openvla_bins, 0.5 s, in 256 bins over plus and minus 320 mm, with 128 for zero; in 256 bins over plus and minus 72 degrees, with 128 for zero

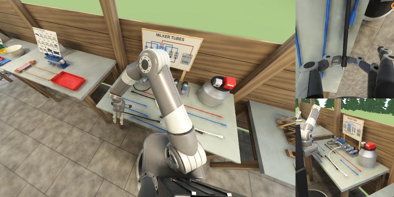R -236 128 904, -6 56 82, -18 81 -56, 10, tips 0 -19 157, 30 104 172, 0 14 159, -30 101 174. Base. Head 2 56. Camera 863, 0 -56 -83

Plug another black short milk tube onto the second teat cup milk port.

127 118 113 128 129 128 0 128 128 128 128 126 129 128 128 128 128 127 129 128 128 128 128 128
